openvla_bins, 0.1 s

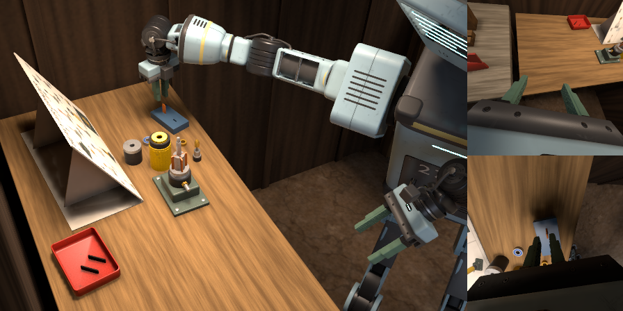R -214 -180 1637, -4 74 67, 71 -45 54, 18. L 264 169 1085, -73 58 37, -16 -67 72, 68. Base. Camera 1078, 4 -73 -68

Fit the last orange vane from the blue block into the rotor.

128 129 129 129 130 128 41 128 128 128 128 128 128 158 128 128 128
